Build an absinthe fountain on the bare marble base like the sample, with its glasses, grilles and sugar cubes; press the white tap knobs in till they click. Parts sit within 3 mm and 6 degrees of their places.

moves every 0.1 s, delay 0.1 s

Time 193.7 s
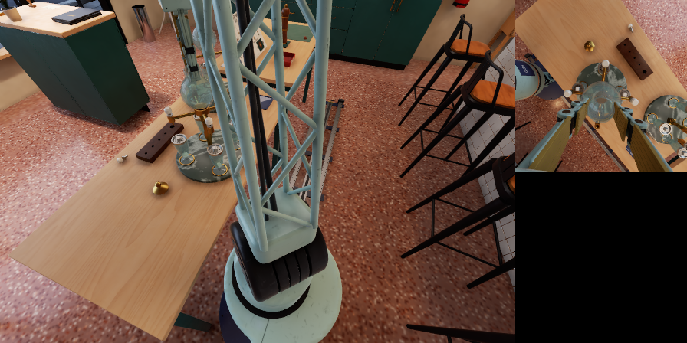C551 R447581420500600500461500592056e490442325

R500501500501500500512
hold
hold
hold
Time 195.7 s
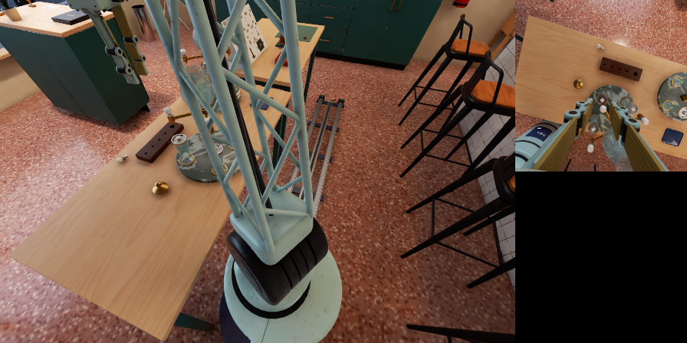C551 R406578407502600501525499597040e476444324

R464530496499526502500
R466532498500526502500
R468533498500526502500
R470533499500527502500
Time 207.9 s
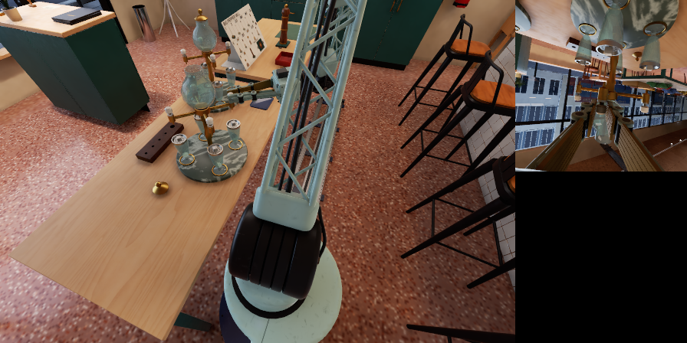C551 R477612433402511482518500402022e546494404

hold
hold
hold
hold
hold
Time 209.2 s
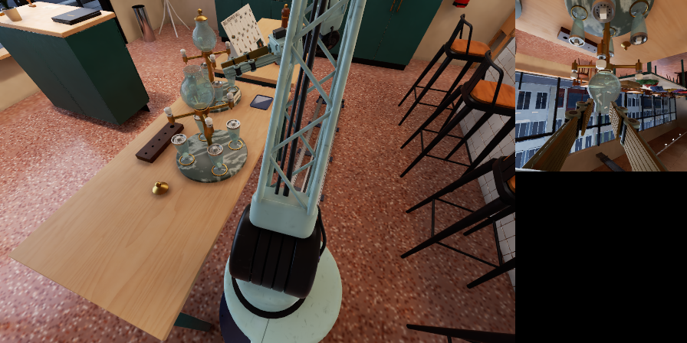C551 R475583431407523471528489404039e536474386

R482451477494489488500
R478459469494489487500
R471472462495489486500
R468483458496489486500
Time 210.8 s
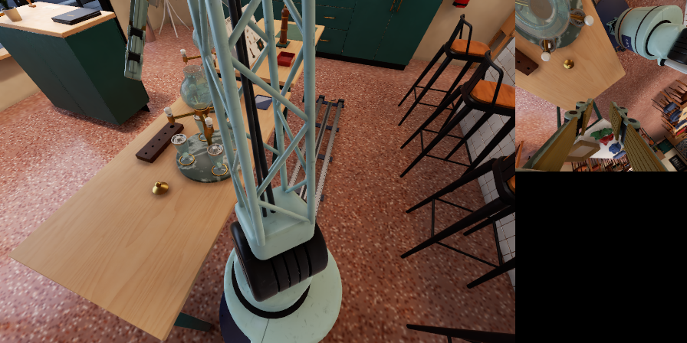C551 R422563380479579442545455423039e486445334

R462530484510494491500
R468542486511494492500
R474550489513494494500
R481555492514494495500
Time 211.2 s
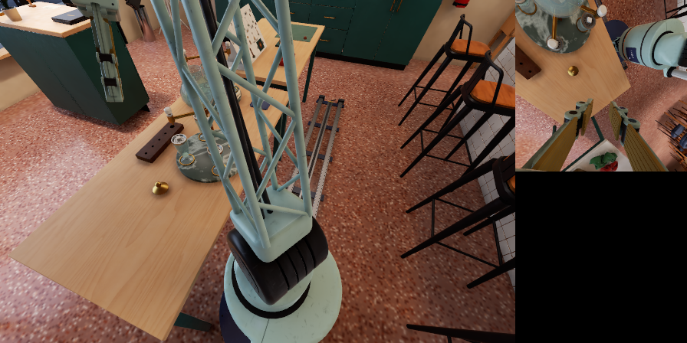C551 R407576374497588453547460421039e475446331

R487558494514494497500
R491561497514494498500
R495561498515494499500
R497562500515494501500
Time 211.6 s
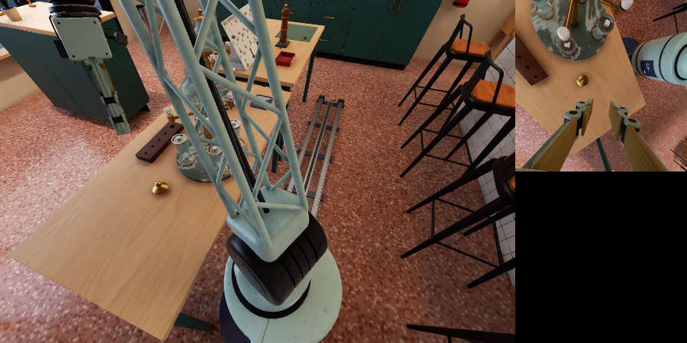C551 R402600372506595469552470420039e464449331

R499563500514495502500
R500563501513495504500
R500564501512495504500
R501561501511495505500
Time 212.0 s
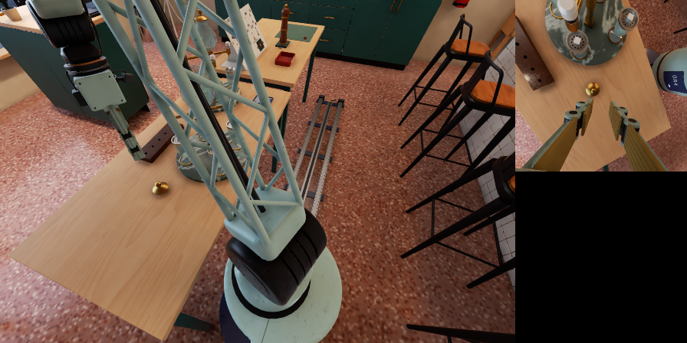C551 R401626372507599486559485421039e455452332

R501559500509496505500
R501551500507497504500
R501543501506497503500
R501530501504498503500
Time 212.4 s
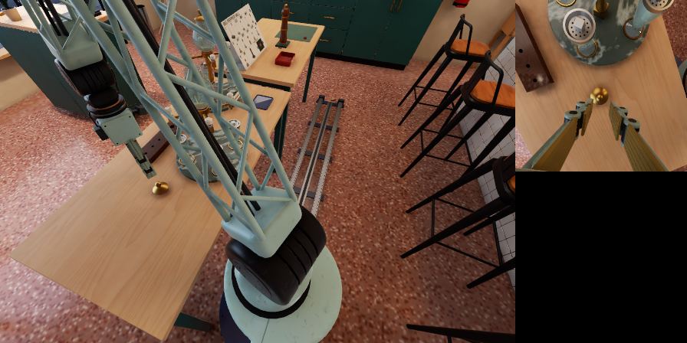C551 R401649372503600497564496423039e443459338

R502519500503499502500
R501510500
hold
hold
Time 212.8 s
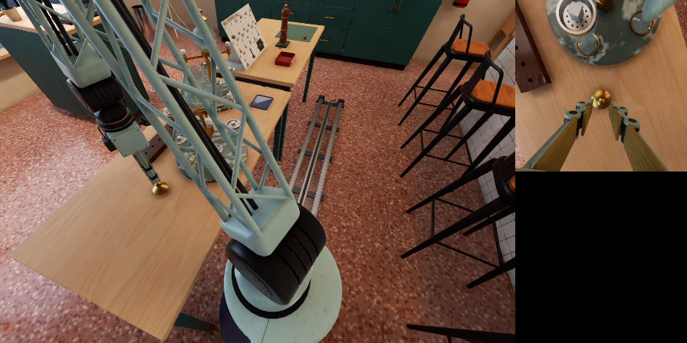C551 R401656372501600500565500424039e438463342

hold
R500502501
R501511501
R501520501
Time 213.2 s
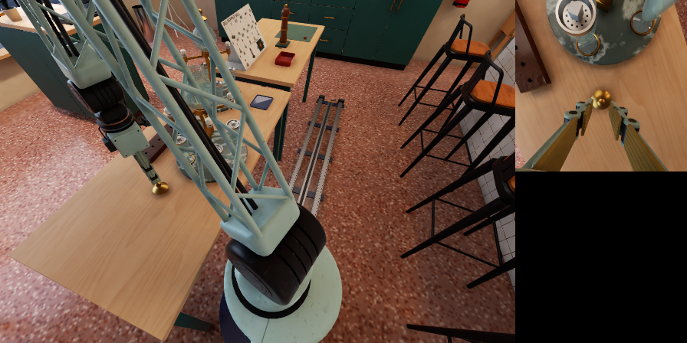C551 R401656372500600500565500424039e437463342

R500525500
R500522500500500501500
R500516500
R500510500
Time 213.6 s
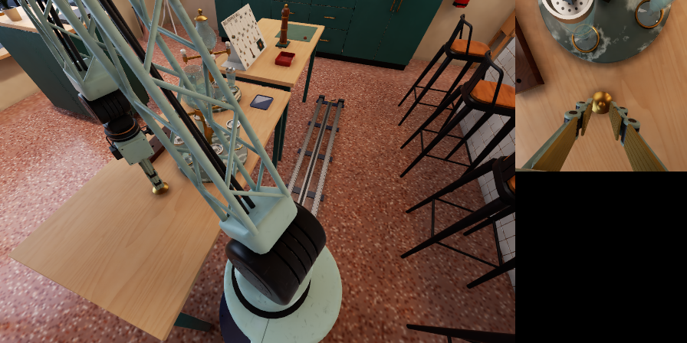C551 R401666372500600500565500424039e432469347

R500505500
hold
hold
R500500500500500500473
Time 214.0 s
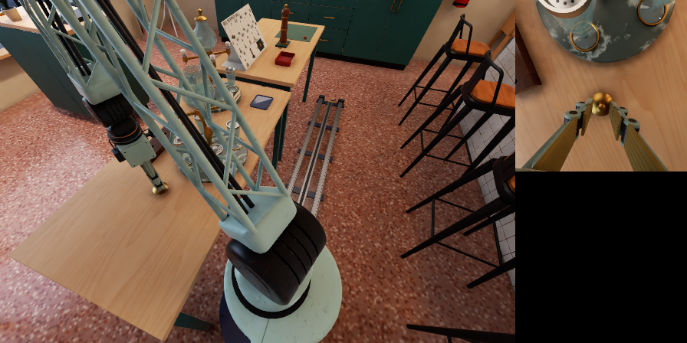C551 R401668372500600500565500424039e430471349

R500500500
hold
hold
hold
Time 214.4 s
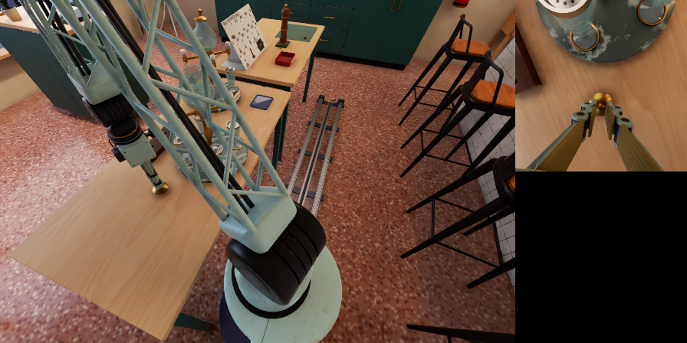C551 R401668372500600500565500424019e430471349

hold
hold
R500500500500500500490
hold
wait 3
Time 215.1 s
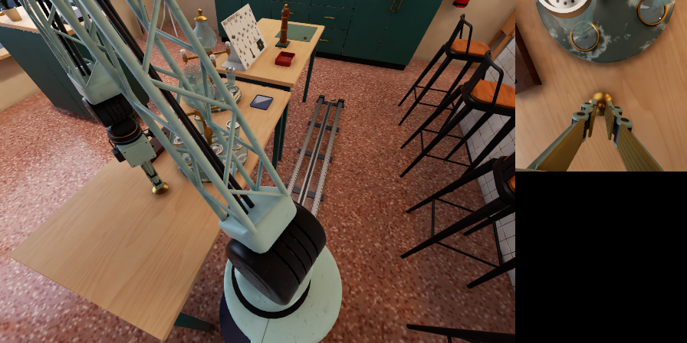C551 R401668372500600500565500424018e430471349

hold
R500490500
R501479501
R504463504
R508454508
R512444512
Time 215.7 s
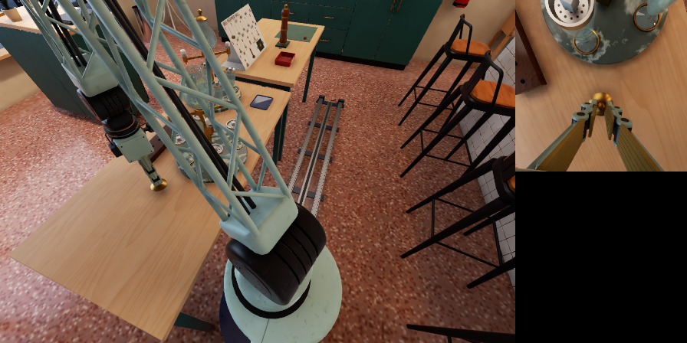C551 R402660373499600500565501424018e436466345

R513441514
R514440515
R514439515
R514439516
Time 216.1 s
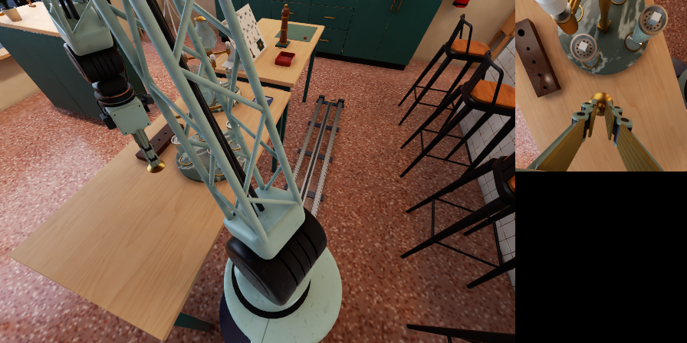C551 R407636378499600500565501424018e455453334

R514439516
R515440515
R515440515
R515440516
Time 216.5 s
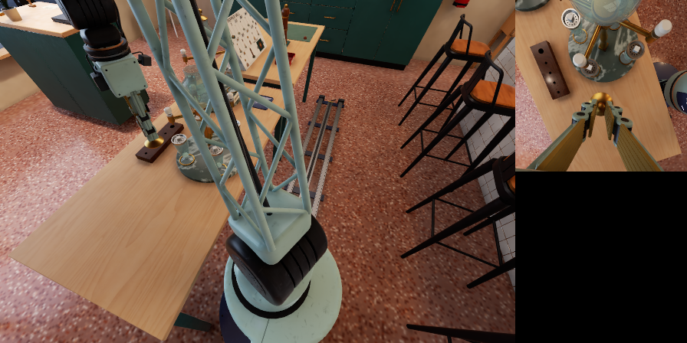C551 R412611384499600500565501424018e472444323

R516441518
R518442520
R520442522
R522445524
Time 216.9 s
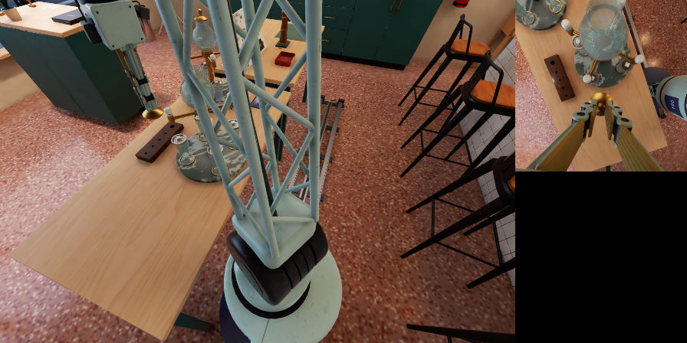C551 R419587391499600500565501424018e484440314

R525449527
R529458532
R533468536
R535484538
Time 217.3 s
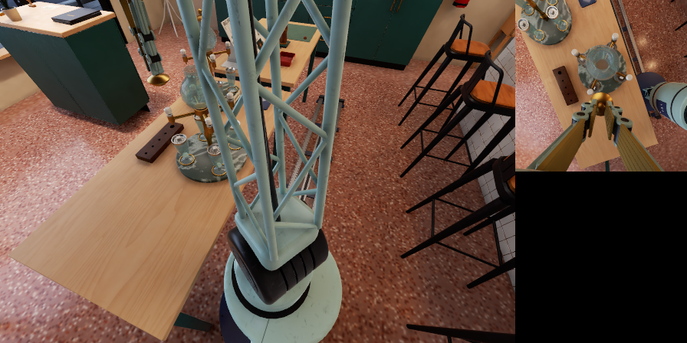C551 R429565401498600500565501424018e491439310

R535495538
R531503533
R525506526
R515509517
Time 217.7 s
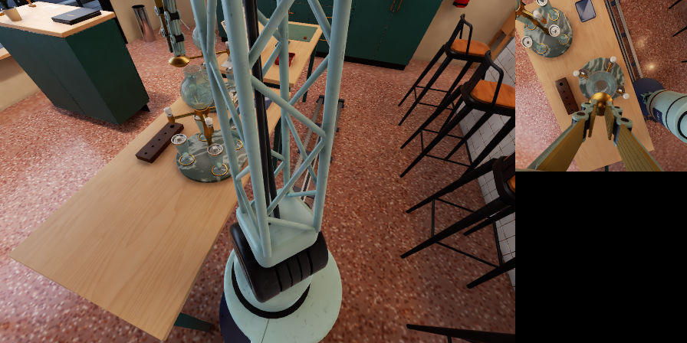C551 R443561416498600498565500424018e493440316

R507509509
R502506503
hold
hold
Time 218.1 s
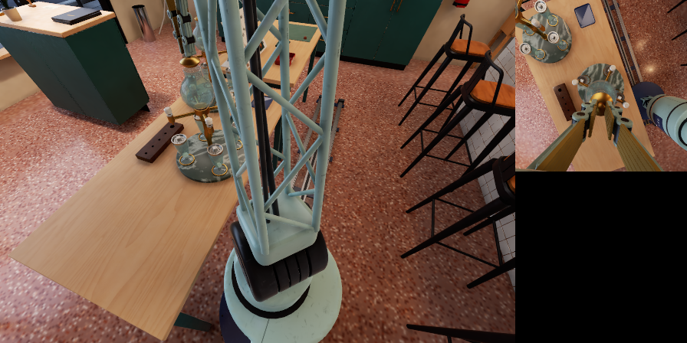C551 R447564420500600500565500424018e493440319

hold
R500503500
R500505500
R500506500
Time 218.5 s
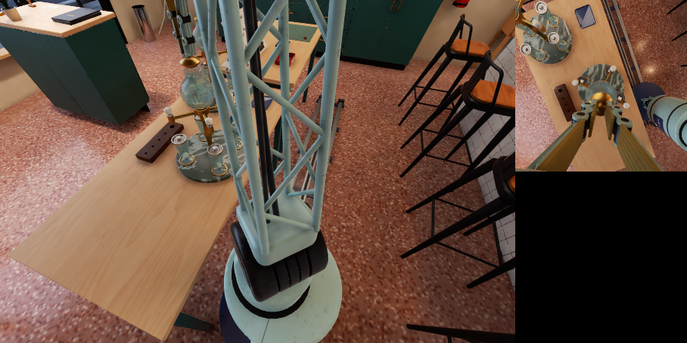C551 R447564420500600500565500424018e493440319

R500505500
R500506500
R500506500
R500506500
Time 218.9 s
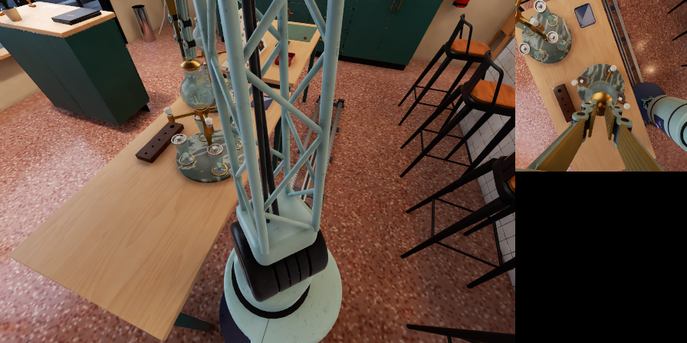C551 R447567420500600500565500424018e492440320

R500505500
R500505500
R500504500
R500503500
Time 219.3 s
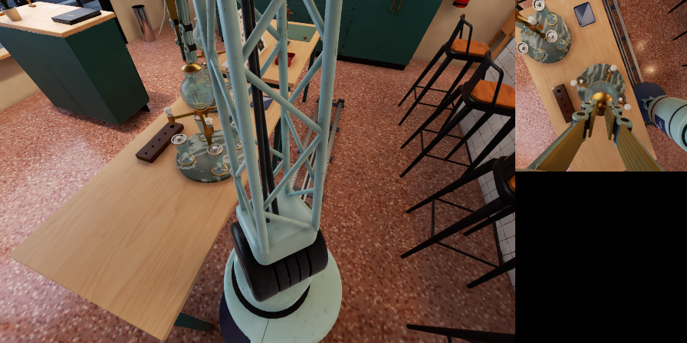C551 R447569420500600500565500424018e492441321

hold
hold
R500501500500500500513
hold
hold
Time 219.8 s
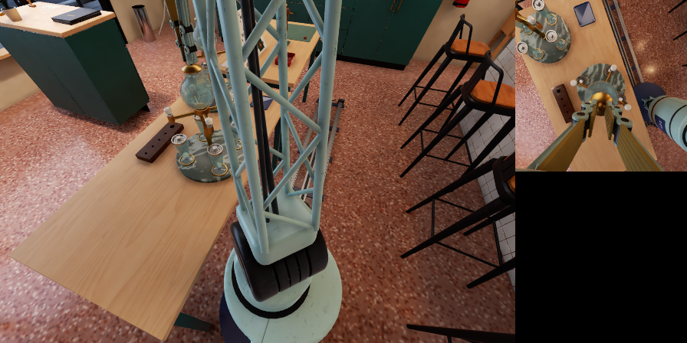C551 R447570420500600500565500424018e492441321

hold
hold
hold
R500491500
R502482500500500500538
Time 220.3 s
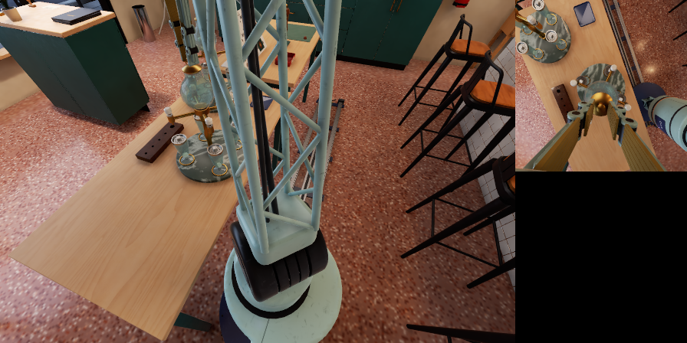C551 R447570420500600500565500424032e492441321

R510474500
R521473501
R536471502
R546471503
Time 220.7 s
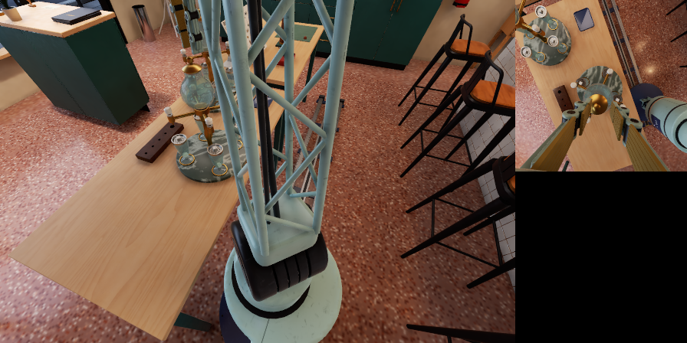C551 R453560421500600500565500424052e495440317

R550474503
R546477502
R538481502
R530485502
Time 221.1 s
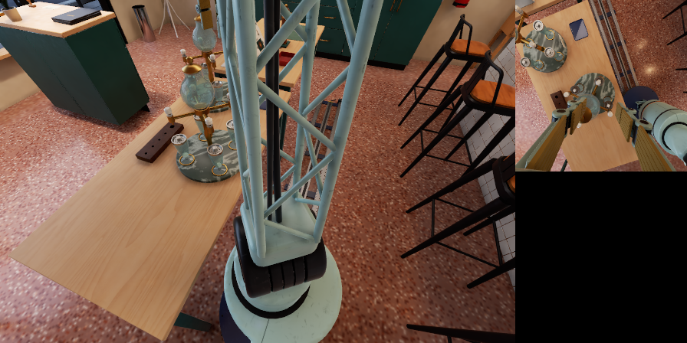C551 R472549422498600500565502424070e501438311

R521490501
R513494501
R505498501
hold
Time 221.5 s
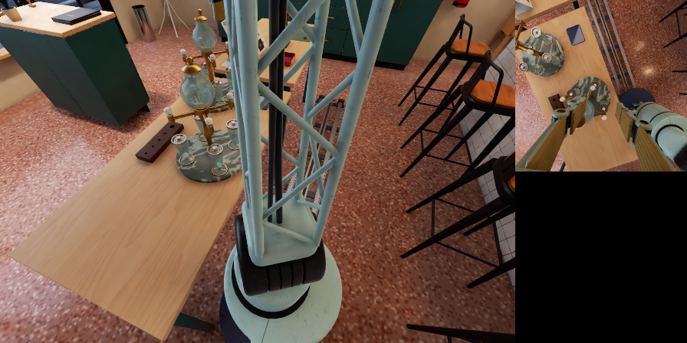C551 R479545422499600500565501424070e503438308

hold
R500500500
hold
hold
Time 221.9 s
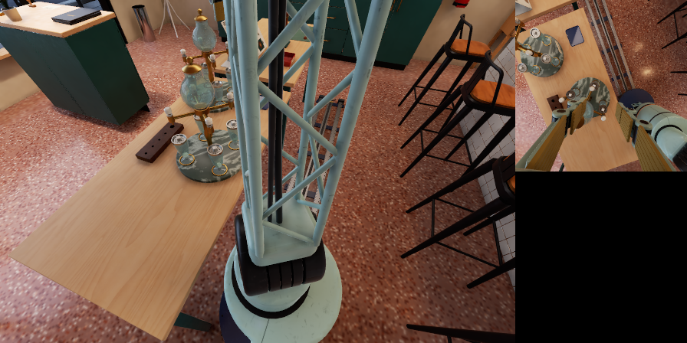C551 R480545422500600500565500424070e503438309

hold
hold
hold
hold
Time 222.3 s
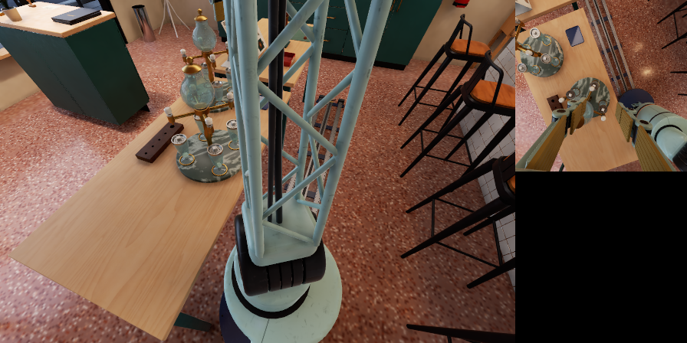C551 R480545422500600500565500424070e503438309

hold
hold
hold
hold
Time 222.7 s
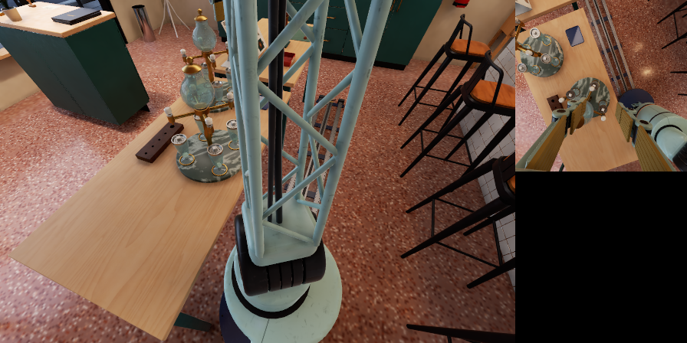C551 R480545422500600500565500424070e503438309

done
